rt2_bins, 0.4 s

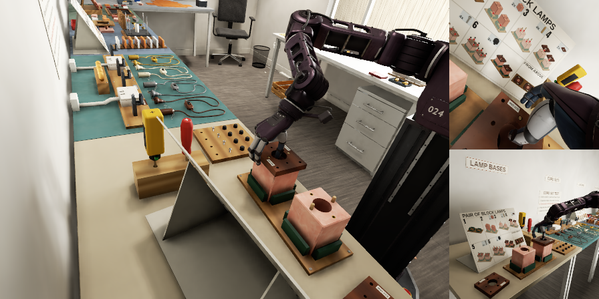R 517 -219 127, -4 3 -100, 98 -19 -4, 49, tips 12 8 105, 20 70 105, 5 69 105, -8 33 54, -18 34 49. Base. Camera 957 131 519, -53 -63 -57, -80 59 10

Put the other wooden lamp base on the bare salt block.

0 130 148 147 128 128 129 101 128 128 128 128 128 128 128 128 128 128 128 129 128 128 129 128 128 128
